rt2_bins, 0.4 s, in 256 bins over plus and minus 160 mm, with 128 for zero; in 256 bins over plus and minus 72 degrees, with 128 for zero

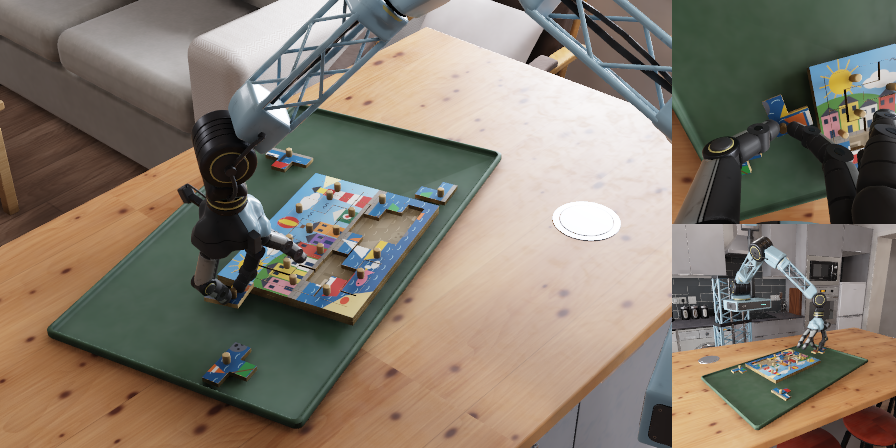R 836 18 72, 10 -11 -99, -33 -94 7, 9, tips 0 -18 176, 30 117 164, 0 14 178, -30 116 164. Base. Camera 73 1161 1160, 37 -73 -58, -90 -44 -3

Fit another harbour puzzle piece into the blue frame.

0 111 89 130 128 127 181 255 128 128 128 128 128 128 128 128 128 128 130 127 128 128 128
